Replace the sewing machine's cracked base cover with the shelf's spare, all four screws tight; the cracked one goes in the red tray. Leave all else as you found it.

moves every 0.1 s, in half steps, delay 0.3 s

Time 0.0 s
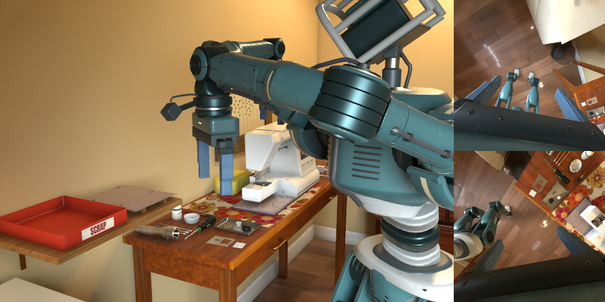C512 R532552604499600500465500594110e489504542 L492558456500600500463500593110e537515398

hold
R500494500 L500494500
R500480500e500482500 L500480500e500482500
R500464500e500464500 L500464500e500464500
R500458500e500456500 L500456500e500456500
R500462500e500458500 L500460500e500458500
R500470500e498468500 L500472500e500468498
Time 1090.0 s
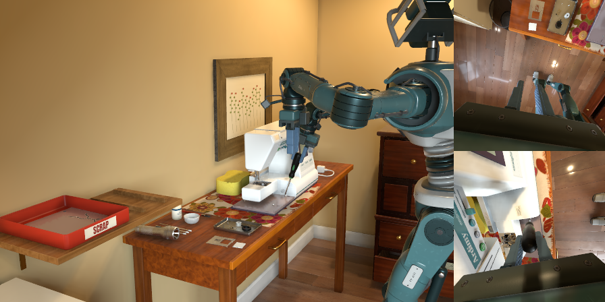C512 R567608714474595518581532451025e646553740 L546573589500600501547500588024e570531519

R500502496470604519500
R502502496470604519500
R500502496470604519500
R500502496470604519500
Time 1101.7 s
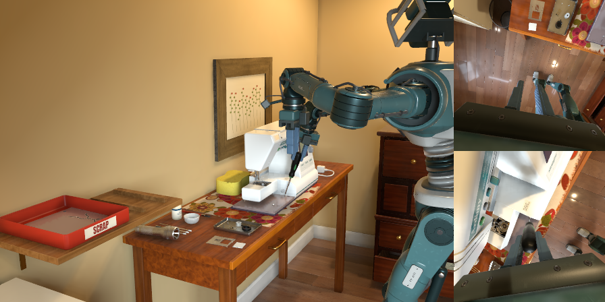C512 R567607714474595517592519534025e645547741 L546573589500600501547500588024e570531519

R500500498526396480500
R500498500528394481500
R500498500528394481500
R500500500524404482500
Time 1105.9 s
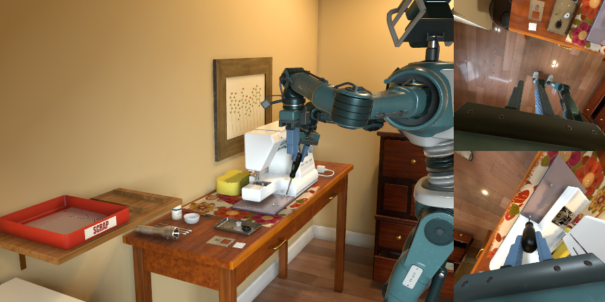C512 R567608714476595518403478488025e648572732 L546573589500600501547500588024e570531519

R498500498474596518500
R498496498483560514500
R498492498494514505500
R498492498510460495500
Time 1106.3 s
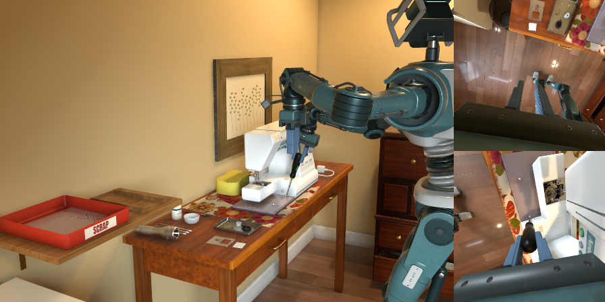C512 R567608714476595517427470561025e648579727 L546573589500600501547500588024e570531519

R498496500521416488500
R500500502527398484500
R502500502526396482500
R502500502526396482500
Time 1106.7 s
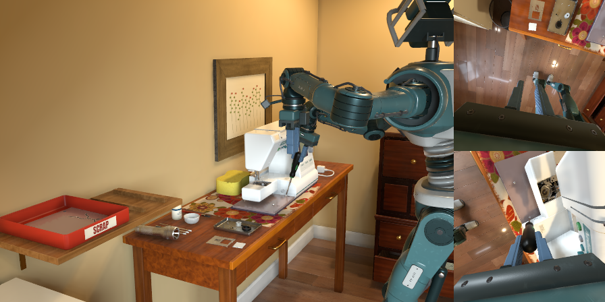C512 R567607713474595517414470542025e648577729 L546573589500600501547500588024e570531519

R500498500526396482500
R500498500528394481500
R500500502528394481500
R500500500526396482500
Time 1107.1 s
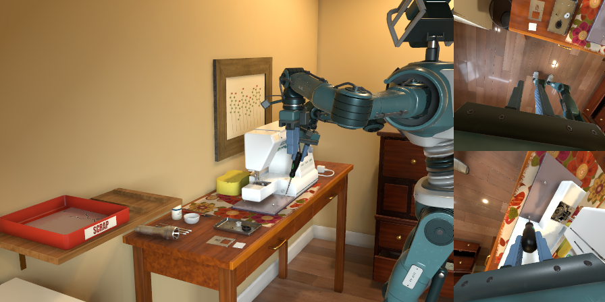C512 R567607714475595517406480472025e648571733 L546573589500600501547500588024e570531519

R500498500526396482500
R502498502526396482500
R502500500526396482500
R500500500526396482500
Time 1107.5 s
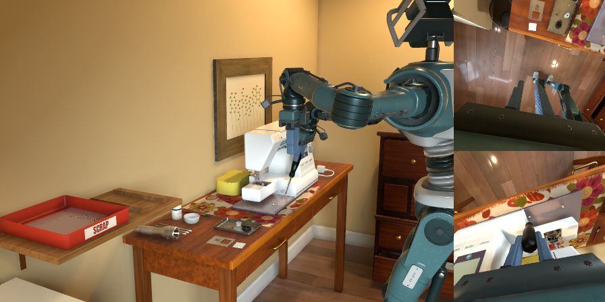C512 R567607713475595517453504412025e648564737 L546573589500600501547500588024e570531519

R500498500526396482500
R500498502526394482500
R500500500526394482500
R498500500526396482500
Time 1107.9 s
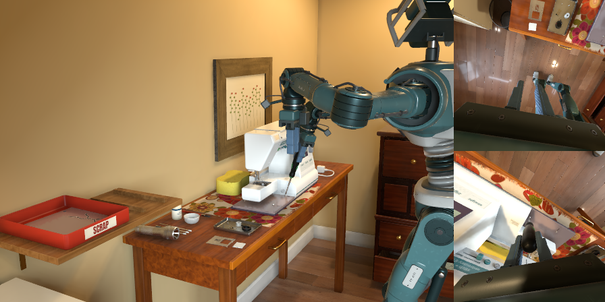C512 R567607714475595517540526412025e647556740 L546573589500600501547500588024e570531519

R498498500526396482500
R500498500528396481500
R500500500528396481500
R500500500526394482500
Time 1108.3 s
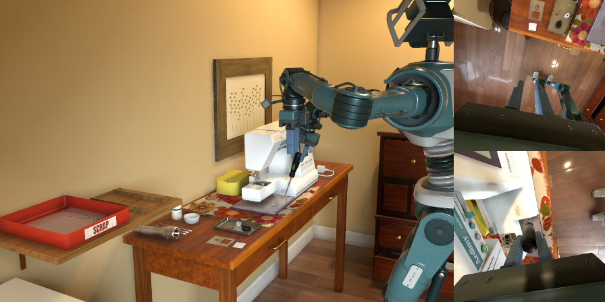C512 R567607714475595517592529474025e646551741 L546573589500600501547500588024e570531519

R500498500526394482500
R500498500528396481500
R500500500528396479500
R500500498526396480500
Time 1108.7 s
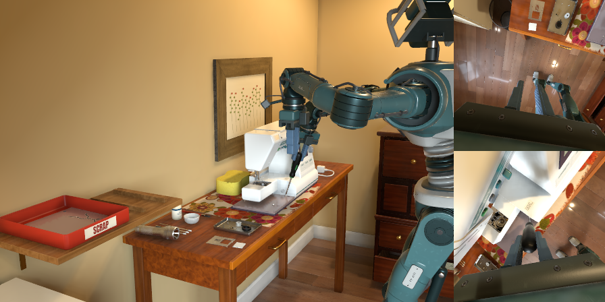C512 R567607714474595517584514553025e646546742 L546573589500600501547500588024e570531519

R500498500526396482500
R502500500526394482500
R500500500527402484500
R498504500517440488500
